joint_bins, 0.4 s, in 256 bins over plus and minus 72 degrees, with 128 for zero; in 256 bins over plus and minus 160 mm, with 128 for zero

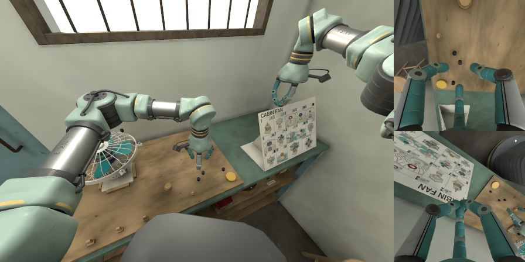R joints 116 19 -117 38 -103 122 33, 641 -264 335, 0 0 -100, -50 86 0, 0, tips 0 -7 146, 7 4 147, -6 5 147. L joints 95 21 -95 105 -119 104 116, 455 48 143, 0 1 -100, 42 91 0, 51, tips 0 32 146, 28 -16 146, -31 -18 146. Torso joints 348. Base. Camera 112 11 592, 76 10 -64, 13 -99 0

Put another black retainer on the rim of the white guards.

128 128 128 128 128 128 128 0 128 128 128 128 128 128 128 128 128 121 105 122 97 129 118 98 65 128 127 128 126 129 127 132 130 127 128 128 128 128
